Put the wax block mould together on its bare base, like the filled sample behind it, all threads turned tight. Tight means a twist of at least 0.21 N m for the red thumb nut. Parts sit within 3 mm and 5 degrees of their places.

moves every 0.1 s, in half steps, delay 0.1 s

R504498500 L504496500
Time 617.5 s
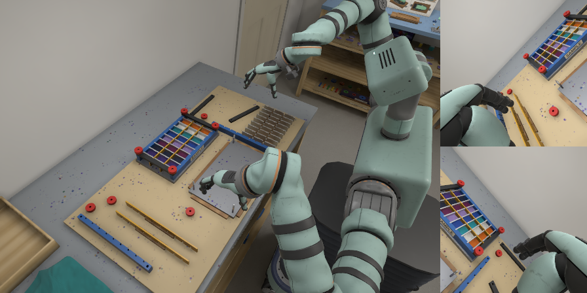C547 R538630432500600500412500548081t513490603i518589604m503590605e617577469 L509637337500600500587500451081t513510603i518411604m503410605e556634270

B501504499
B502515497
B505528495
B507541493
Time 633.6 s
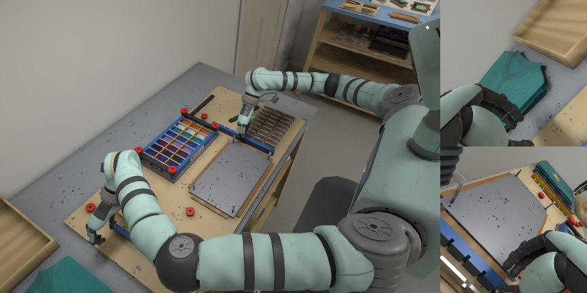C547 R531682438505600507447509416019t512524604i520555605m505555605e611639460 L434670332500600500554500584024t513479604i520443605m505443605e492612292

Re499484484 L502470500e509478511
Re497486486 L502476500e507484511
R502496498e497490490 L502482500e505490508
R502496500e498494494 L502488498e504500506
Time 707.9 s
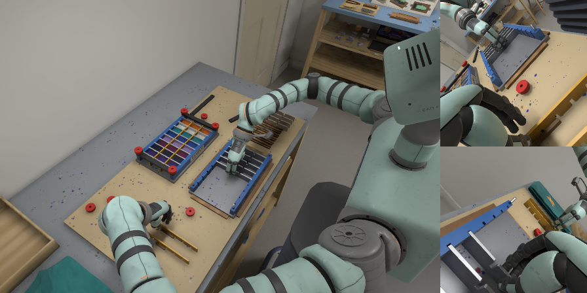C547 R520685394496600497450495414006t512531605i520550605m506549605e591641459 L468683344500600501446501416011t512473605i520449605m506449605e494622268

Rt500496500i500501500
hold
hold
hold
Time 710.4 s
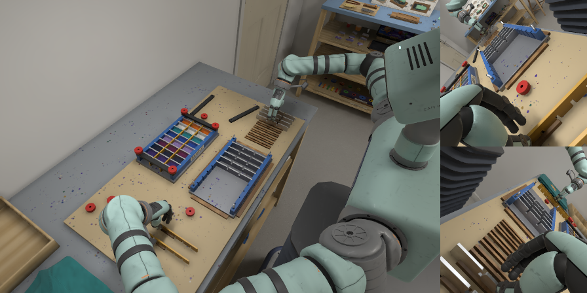C547 R563683463499600500447499415011t512527605i520551606m505551605e643625470 L468683344500600501446501416011t512473605i520449605m506449605e494622268

hold
hold
hold
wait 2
R500496496
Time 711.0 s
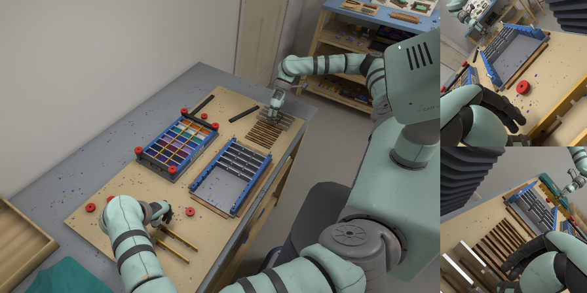C547 R563683463499600500447500415011t512527605i520551606m505551605e643625470 L468683344500600501446501416011t512473605i520449605m506449605e494622268

hold
R502498498
hold
R502500500
R502510500
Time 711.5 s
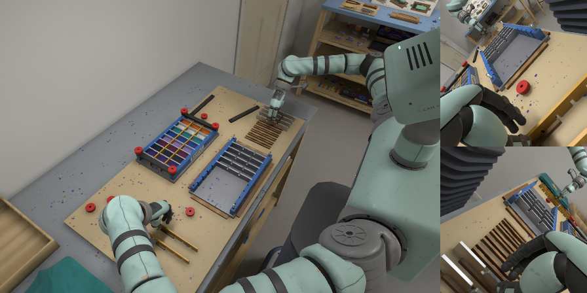C547 R562683462499600500447500415011t512527605i520551606m505551605e643625470 L468683344500600501446501416011t512473605i520449605m506449605e494622268

R502520500
R502520498
R502516498
hold
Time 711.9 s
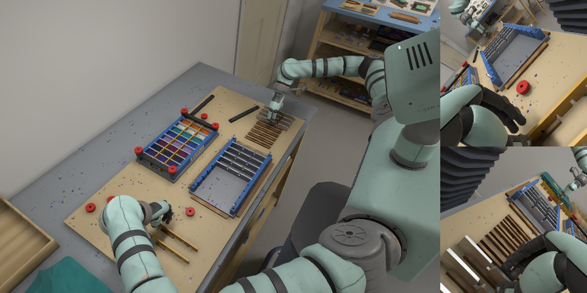C547 R563687462500600500447500415011t512527605i520551606m505551605e642628470 L468683344500600501446501416011t512473605i520449605m506449605e494622268

hold
hold
R500498498t500505500i500494500m500496500
Rt500506500i500493500m500495500
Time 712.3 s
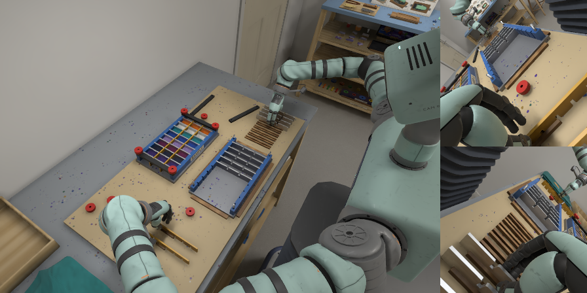C547 R563688462500600500447500415011t512528605i520551606m505551605e642628470 L468683344500600501446501416011t512473605i520449605m506449605e494622268

Rt500506500i500492499m500495500
Rt500506500i500494499m500495500
Rt500503499i499496499m500499500
Rt501508497i498495498m500498498
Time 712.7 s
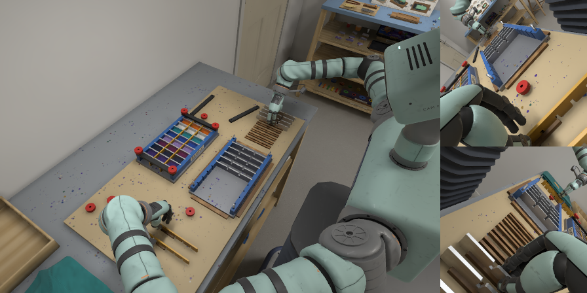C547 R562688462499600500447500415001t512532606i521545606m506546606e642628470 L468683344500600501446501416011t512473605i520449605m506449605e494622268

Rt501512495i498493497m499496497
hold
hold
R502488498
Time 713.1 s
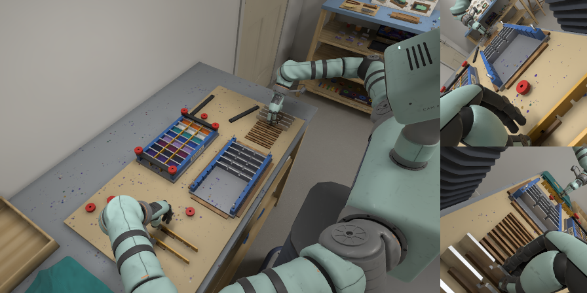C547 R562688462500600500447500415000t512533605i521545606m505545605e642628470 L468683344500600501446501416011t512473605i520449605m506449605e494622268

R502476498
R500454496
R495434488
R480428465
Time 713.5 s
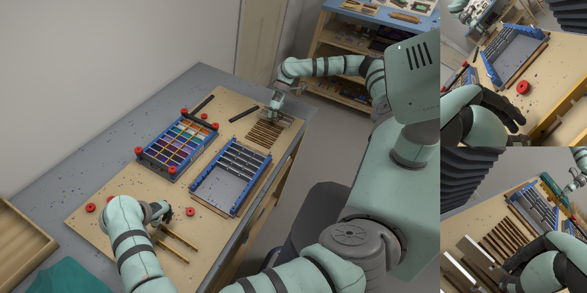C547 R562681462500600500447500415000t512533604i521544606m505546605e643624470 L468683344500600501446501416011t512473605i520449605m506449605e494622268

R464438439
R453462422498500498500
R446486412
R444500408
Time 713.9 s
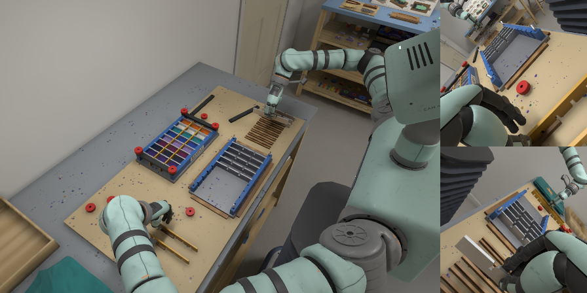C547 R553671448501600500447500415000t512533604i521544606m505546605e634624471 L468683344500600501446501416011t512473605i520449605m506449605e494622268

R447504406
R447502406e426516497
R447502406e422516492
R445502406
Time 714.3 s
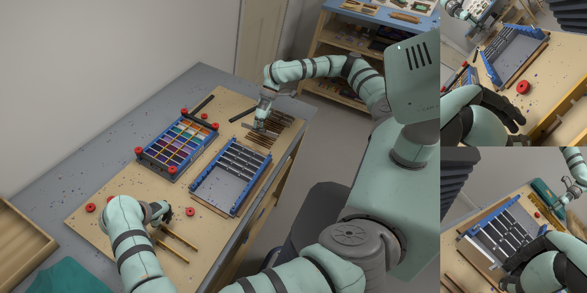C547 R539672425501600500447500415000t512533604i521544606m505546605e617628471 L468683344500600501446501416011t512473605i520449605m506449605e494622268

R444504408
R446504408
R446502408
R446502408t503511496
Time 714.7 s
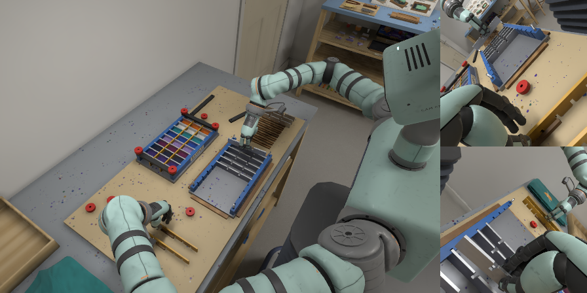C547 R528673407501600500447501415000t512533604i521544606m505546605e598632465 L468683344500600501446501416011t512473605i520449605m506449605e494622268

R448506412
R459514431
R475520454
R490514477
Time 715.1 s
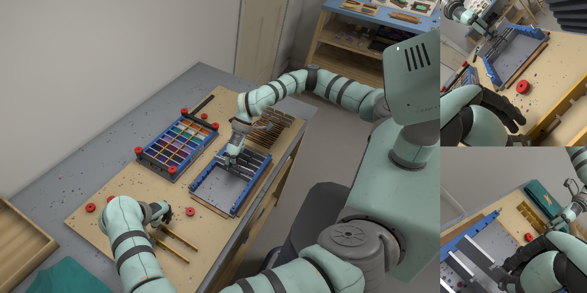C547 R517676390501600500447501415000t513533604i521544606m505546605e584634456 L468683344500600501446501416011t512473605i520449605m506449605e494622268

hold
hold
hold
hold
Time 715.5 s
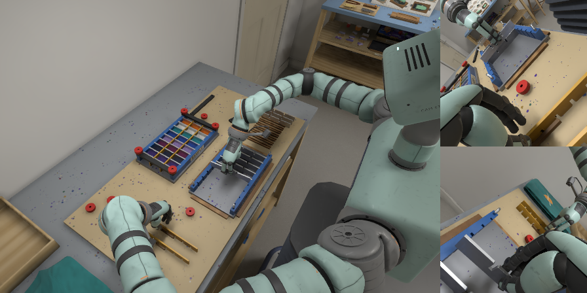C547 R516678389501600500447500415000t513533604i521544606m505546605e583635455 L468683344500600501446501416011t512473605i520449605m506449605e494622268

hold
R502498502
Ri497493497
R504496502
R504496502
